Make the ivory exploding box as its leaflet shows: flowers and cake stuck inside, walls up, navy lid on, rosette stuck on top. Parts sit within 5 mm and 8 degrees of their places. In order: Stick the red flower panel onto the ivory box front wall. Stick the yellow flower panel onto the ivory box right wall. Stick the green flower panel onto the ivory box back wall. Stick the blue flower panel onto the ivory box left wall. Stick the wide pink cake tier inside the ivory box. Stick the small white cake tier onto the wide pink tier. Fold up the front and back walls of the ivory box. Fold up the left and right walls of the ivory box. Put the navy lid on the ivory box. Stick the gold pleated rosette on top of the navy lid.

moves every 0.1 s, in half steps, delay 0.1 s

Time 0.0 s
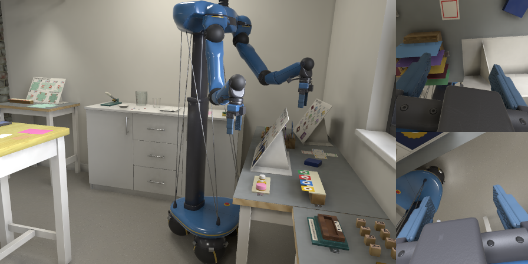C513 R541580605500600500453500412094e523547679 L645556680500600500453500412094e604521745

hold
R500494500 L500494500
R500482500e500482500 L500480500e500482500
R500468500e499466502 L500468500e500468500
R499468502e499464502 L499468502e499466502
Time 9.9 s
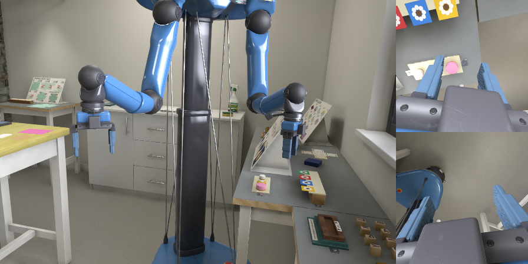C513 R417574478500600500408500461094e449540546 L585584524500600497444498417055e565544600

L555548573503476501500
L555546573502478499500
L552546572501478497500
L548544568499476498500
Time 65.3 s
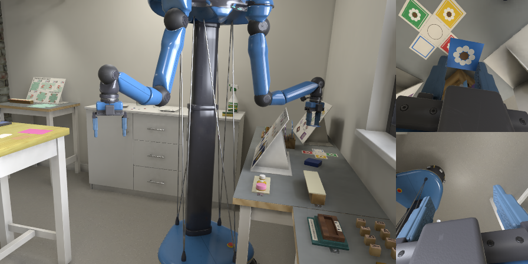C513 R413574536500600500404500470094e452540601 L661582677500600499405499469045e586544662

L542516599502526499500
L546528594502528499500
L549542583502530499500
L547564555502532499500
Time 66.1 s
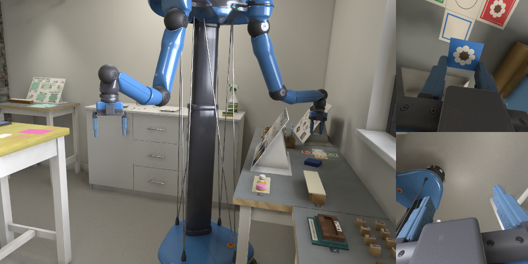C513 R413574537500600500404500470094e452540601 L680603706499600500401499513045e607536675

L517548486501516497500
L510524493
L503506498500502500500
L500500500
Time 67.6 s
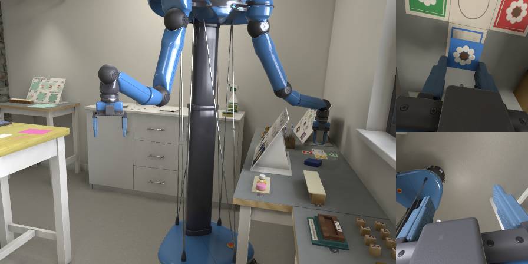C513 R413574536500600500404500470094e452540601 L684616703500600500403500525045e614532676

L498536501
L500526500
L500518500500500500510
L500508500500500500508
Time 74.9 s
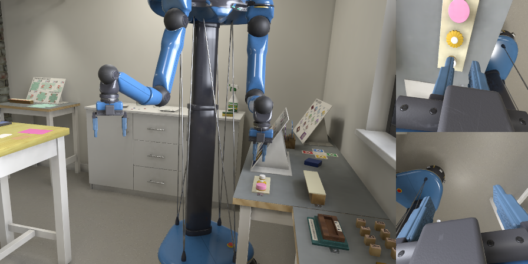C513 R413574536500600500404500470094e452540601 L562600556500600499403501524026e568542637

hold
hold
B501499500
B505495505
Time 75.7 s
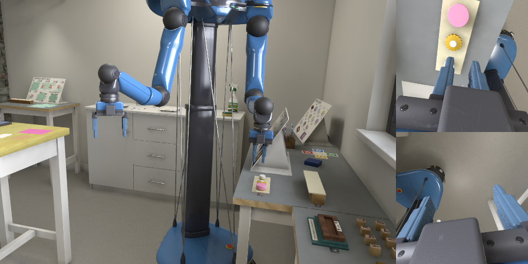C513 R415573527500600499406499467094e451540593 L562600553500600499402500520026e566542632

B528475529
B523479524
B515486516
hold
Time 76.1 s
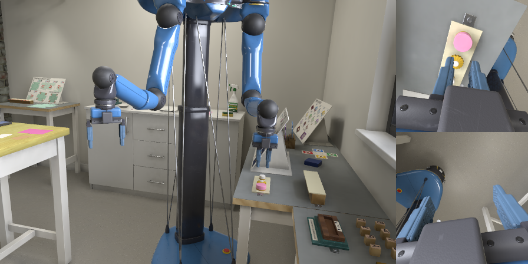C513 R419575502500600501409500459094e451540573 L564601540500600500401500511026e562542622

hold
hold
hold
hold
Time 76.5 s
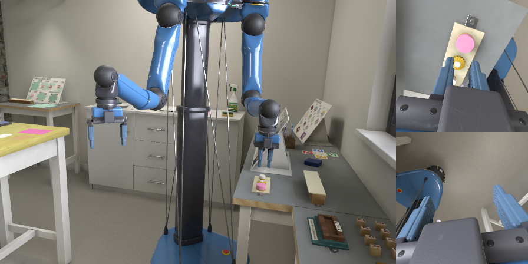C513 R421573501500600500409500458094e451540570 L565600541500600500401500510026e561542621

hold
hold
hold
hold
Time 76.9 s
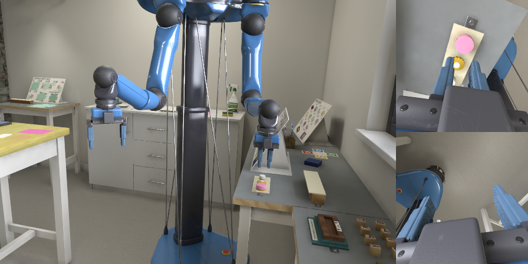C513 R420574500500600500409500458094e451540570 L565601540500600500401500510026e561542621

hold
L499524498500500500522
L497550493
L498554490
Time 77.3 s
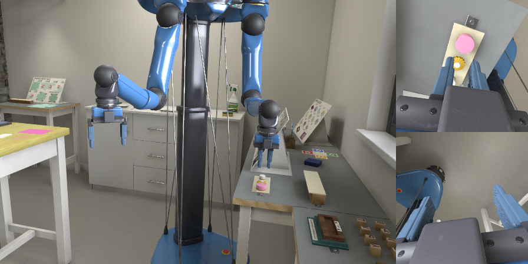C513 R421573501500600500409500458094e451540570 L565602541500600500401500510026e561542620

L498544492
L499526498
hold
hold
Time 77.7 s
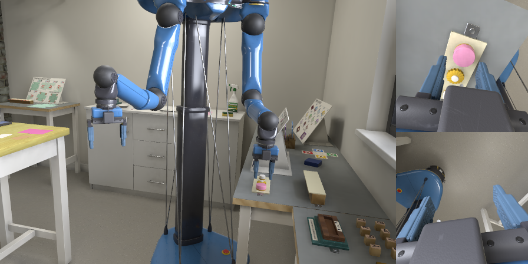C513 R421574500500600500409500458094e451540570 L565612539500600500401500510048e561542618

hold
hold
hold
hold
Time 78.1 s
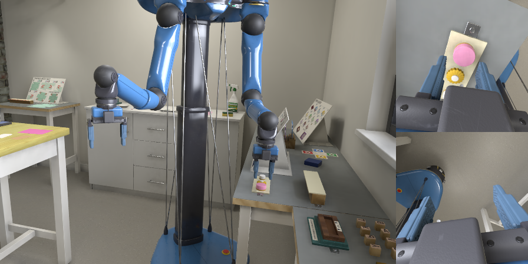C513 R421574501500600500409500458094e451540570 L565612539500600500401500510048e561542618

L497516499
L494532496
L495536498
L497532499
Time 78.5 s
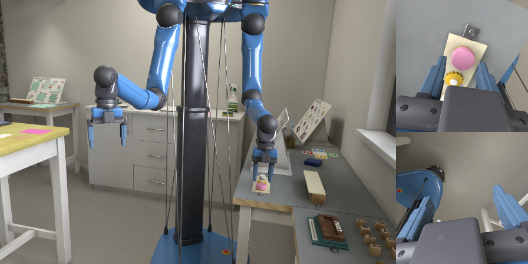C513 R421574501500600500409500458094e451540570 L564616539500600500401500510048e561541617

L498526501
L500518500
L500508500
hold
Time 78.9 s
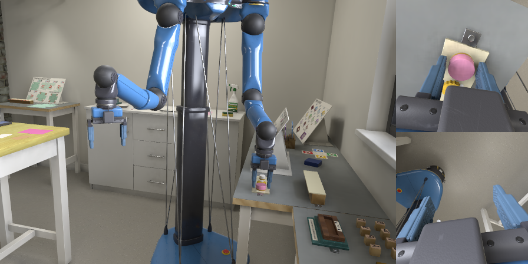C513 R421574501500600500409500458094e451540570 L564622539500600500401500510048e561541615

hold
L500500500500500500489
hold
hold
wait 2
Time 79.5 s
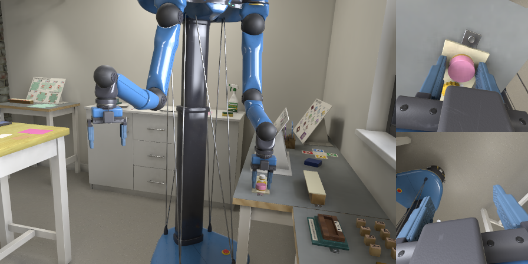C513 R421574501500600500409500458094e451540570 L564622538500600500401500510046e561541615

hold
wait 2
L503474501
L508446503
L524428509497500499500
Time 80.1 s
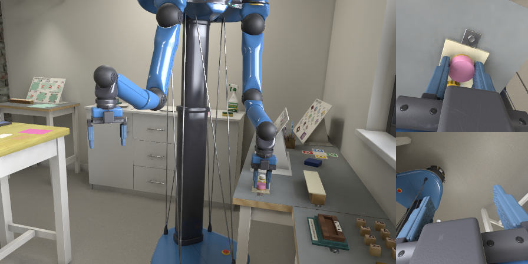C513 R421574501500600500409500458094e451540570 L564620538500600500401500510039e561541616

L540420514494500496500
L554414517492500497500
L559416519492500497500
L563416521492500497500
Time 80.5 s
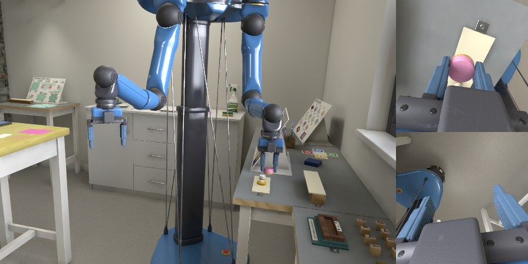C513 R420574501500600500409500458094e451540570 L572602541501600495401502510039e562543623

L564418523492500497500
L568426532494500496500
L572434541493500494500
L577446550494500496500
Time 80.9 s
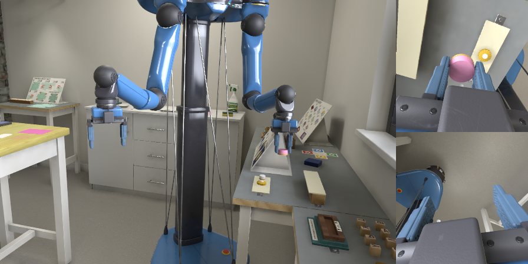C513 R421574501500600500409500458094e451540570 L586585546503599489401504510039e564544628

L579456560
L578470567
L579480574504500500500
L576488577
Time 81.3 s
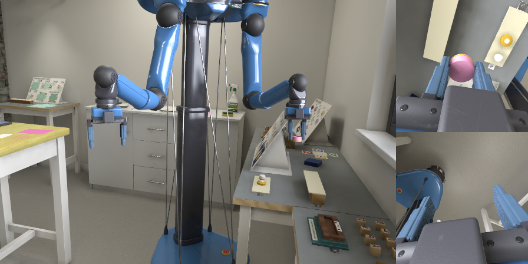C513 R421574501500600500409500458094e451540570 L603575559504599486401506510039e565545634

L574496578504500500500
L573502581
L573504581504498500500
L571506581504498500500
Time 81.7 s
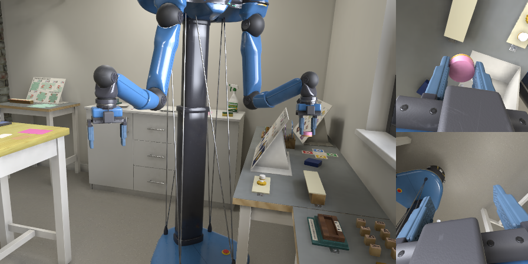C513 R421574501500600500409500458094e451540570 L619573576503599488401505510039e566545637

L572508583504500500500
L572508583504500500500
L574508582506500499500
L574508582506500499500
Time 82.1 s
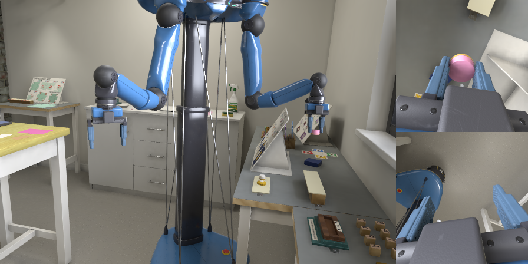C513 R421574501500600500409500458094e451540570 L634575594502600490401503510039e569545638

L571506581504500500500
L571506581504500500500
L574508582504500500500
L574508582504500500500
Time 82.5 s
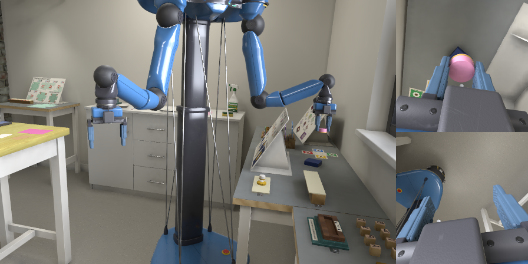C513 R421574501500600500409500458094e451540570 L650576612502600493401502510039e577544638

L571508581504500500500
L570510584504500500500
L569512585504500500500
L565516587506500499500
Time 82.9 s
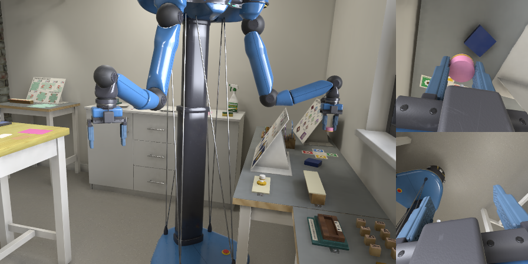C513 R421574501500600500409500458094e451540570 L666578630500600496401501510039e589541640

L559524589506500499500
L553534590
L544542590503500501500
L530552588
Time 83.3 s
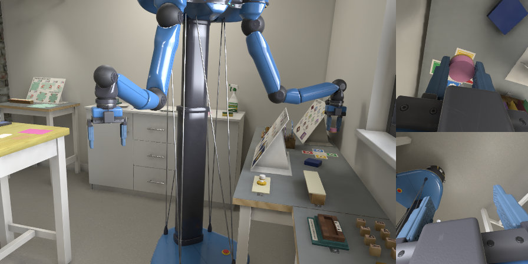C513 R421574501500600500409500458094e451540570 L679584649500600499401500510039e600536646

L517562583
L501572577
L489580571
L484580565
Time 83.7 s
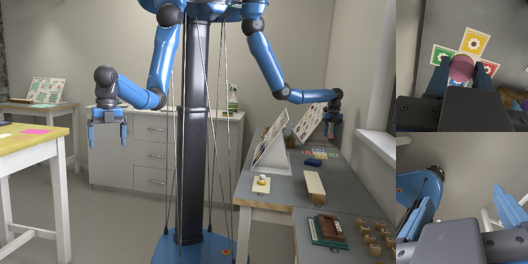C513 R421574501500600500409500458094e451540570 L683597667499600499401499510039e605533652

L483576559
L484560547
L489542534
L495520518
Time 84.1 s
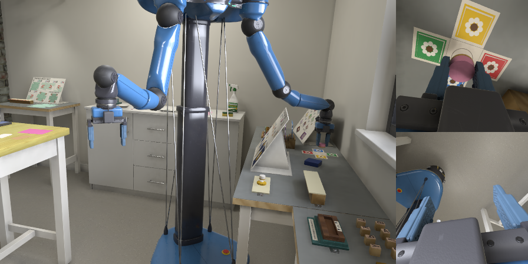C513 R421574501500600500409500458094e451540570 L679613680499600499401499510039e607531658

L498506505
hold
hold
L501514497
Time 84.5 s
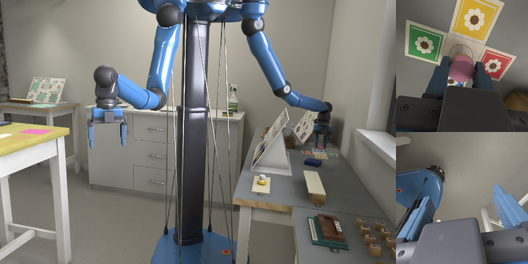C513 R421574501500600500409500458094e451540570 L679616682500600499401500510039e607530659

L502530499
L502530499
L502522499
L500516500
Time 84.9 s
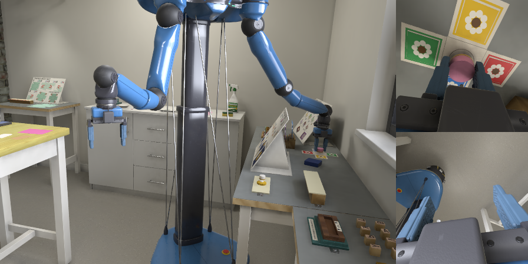C513 R421574501500600500409500458094e451540570 L679621682499600500401499510039e610528660

L500510500
hold
hold
L500502500
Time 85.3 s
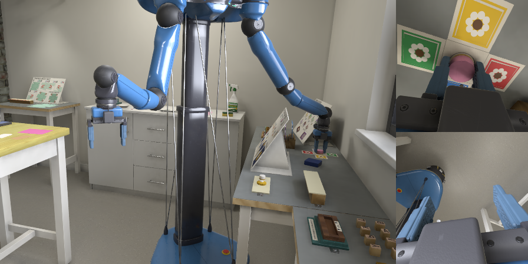C513 R420574501500600500409500458094e451540570 L679623682500600500401500510039e612527660

hold
hold
L500502500500500500510
hold
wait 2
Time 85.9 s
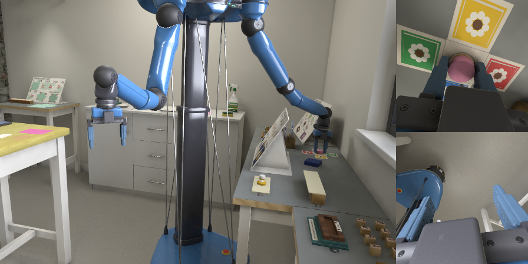C513 R420574501500600500409500458094e451540570 L679624682500600500401500510048e612527660

L501486502
L498460501
L489436494500500500490
L475420490500498500500
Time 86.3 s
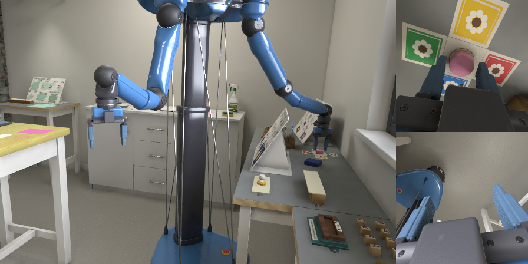C513 R421573501500600500409500458094e451540570 L679618682500600500401500510049e609529659

L464412484500496500500
L458410476500496500500
L454414462498496501500
L451426443498496501500
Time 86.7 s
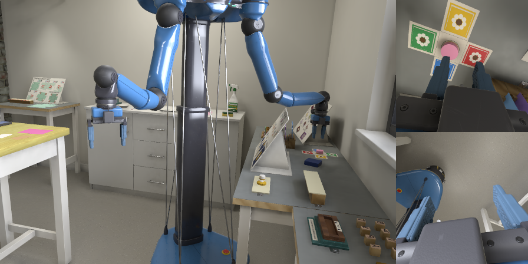C513 R420574501500600500409500458094e451540570 L671598677501600500400501508039e595537654

L449438429496494502500
L448448418489490501500
L449454414486488498500
L449458411486488498500
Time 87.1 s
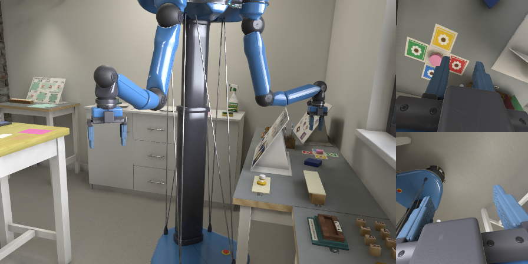C513 R421574501500600500409500458094e451540570 L660585661502600495400502502039e583542648

L450462408488490497500
L450466407488490497500
L451468406488490499500
L451468406488490499500
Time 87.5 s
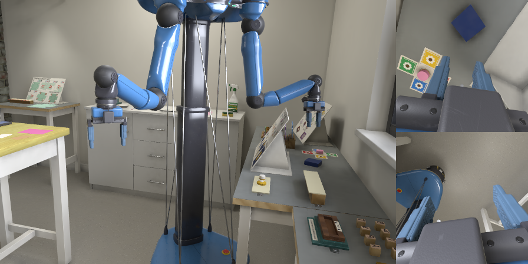C513 R421574501500600500409500458094e451540570 L649577641506599487400505493039e571545644

L451468404487490500500
L451468406486490498500
L451468406488490497500
L451466406488490499500
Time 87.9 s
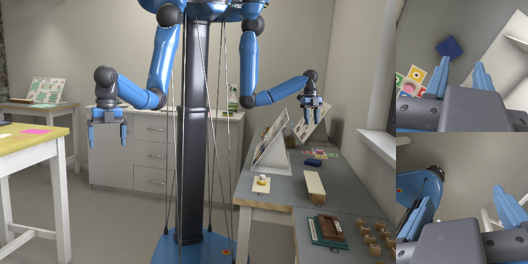C513 R421574501500600500409500458094e451540570 L638570620509597479401506485039e562545643

L451466406488490499500
L451468406488490497500
L451468406488492497500
L451468406488492497500
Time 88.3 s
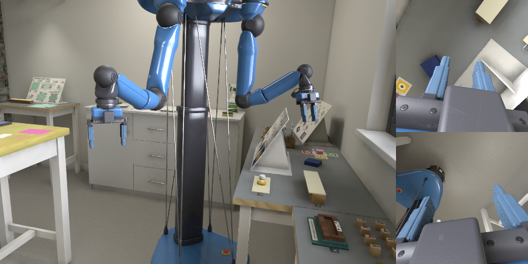C513 R421574501500600500409500458094e451540570 L628562599513595473403507477039e556545645

L449472405488490499500
L445478406486488498500
L440490409483488497500
L435506413483488497500
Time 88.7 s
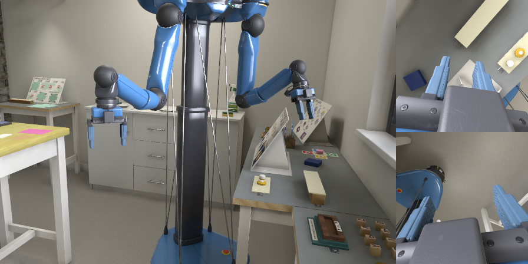C513 R421574501500600500409500458094e451540570 L616557579519592466405507469039e557545646

L429526425491488500500
L427548444508492507500
L428568463519496513500
L433580479520498515500
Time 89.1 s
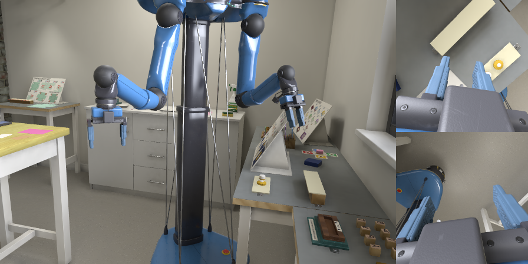C513 R420574501500600500409500458094e451540570 L601565564519593467408506462039e557545648

L437590492519498513500
L440594504519498513500
L443594511517500512500
L446596512517500512500
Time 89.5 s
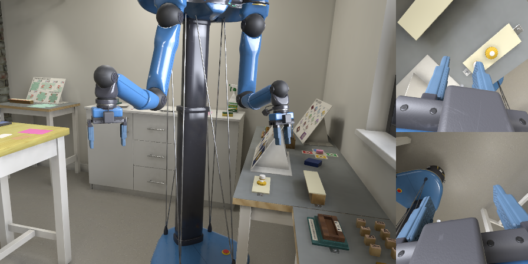C513 R421574501500600500409500458094e451540570 L587585563510598482408503461039e559545648

L448594511519498511500
L450590510516498510500
L456578510513498509500
L466558507511498508500
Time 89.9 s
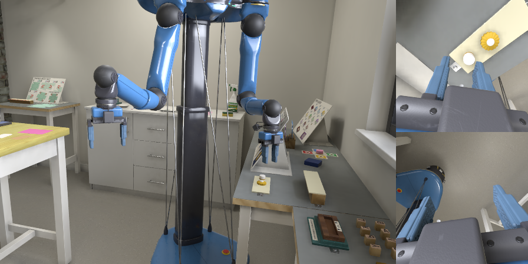C513 R421574501500600500409500458094e451540570 L575606565503600495408501460039e559545647

L478536506507500506500
L491514504
L498502501
hold
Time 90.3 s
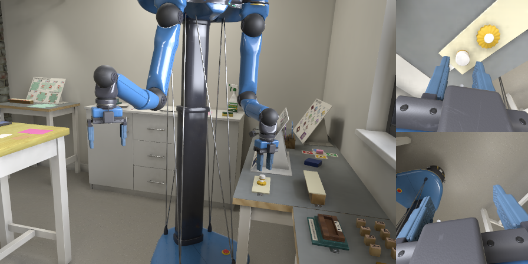C513 R421574501500600500409500458094e451540570 L571612566500600500409500460039e560545645

hold
L498516501
L495532503
L496536502
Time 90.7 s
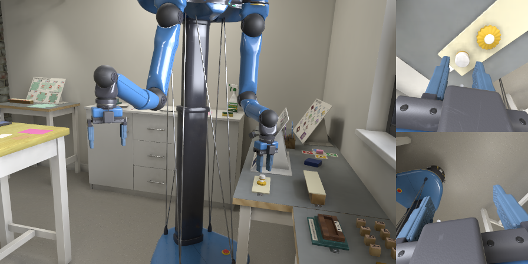C513 R421574501500600500409500458094e451540570 L571615566500600500409500460039e560545645

L498534501
L501526502
L500516500
L500508500
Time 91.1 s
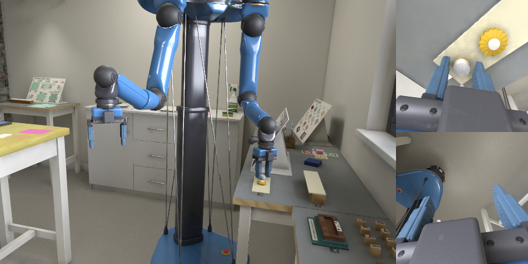C513 R421574501500600500409500458094e451540570 L571622567500600500409500460039e560545644

hold
hold
L500500500500500500485
hold
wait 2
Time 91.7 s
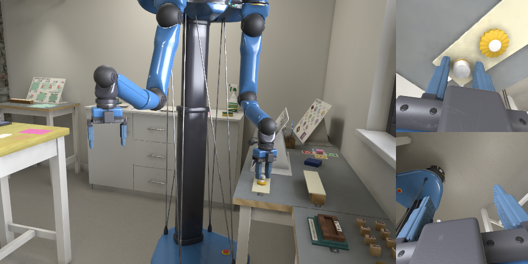C513 R421574501500600500409500458094e451540570 L571623567500600500409500460039e560545644

hold
L500498500500500500497
hold
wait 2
L500474500
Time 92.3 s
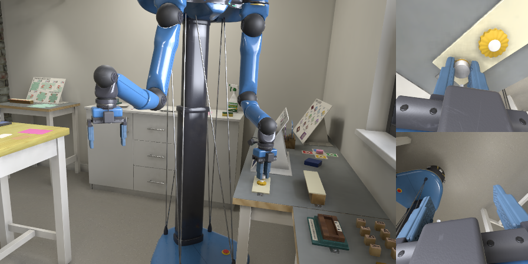C513 R421574501500600500409500458094e451540570 L571622566500600500409500460025e560545644

L502446499
L514428496497500499500
L527418492494500496500
L541412488491500495500
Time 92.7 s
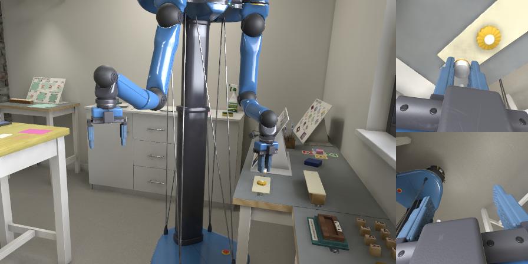C513 R421574501500600500409500458094e451540570 L572612566500600499409500460025e560545645

L551410483489500494500
L557410480489500494500
L559410484489500494500
L563414493489500494500
